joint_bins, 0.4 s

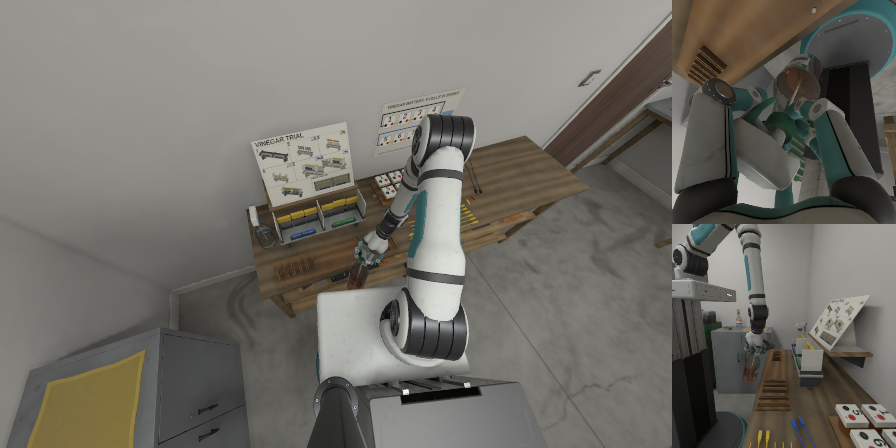R joints 12 56 117 38 36 117, 386 23 154, -28 43 -86, -94 -29 16, 41, tips 0 -44 145, 18 -6 146, 11 14 145, -13 19 143, -25 -8 147. Torso joints 963. Base. Head -5 58. Camera 12 180 1066, 52 -5 -85, -9 -100 0

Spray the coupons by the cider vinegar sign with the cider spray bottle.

128 128 127 127 130 128 42 128 124 129 133 128 133 130 132 132 126 131 132 123 128 133 128 128 128 128 128 128
